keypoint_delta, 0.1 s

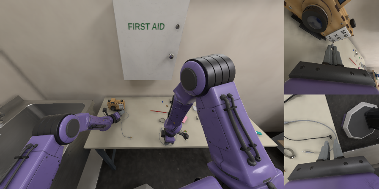R 163 657 277, 0 100 0, -13 0 -99, 16. L -169 645 515, 39 44 81, 74 -67 0, 6. Base. Head -16 41. Camera 686, 0 65 76, 100 0 0

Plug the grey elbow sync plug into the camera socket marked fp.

R500500500 L500500502495503499503496499 B500500500
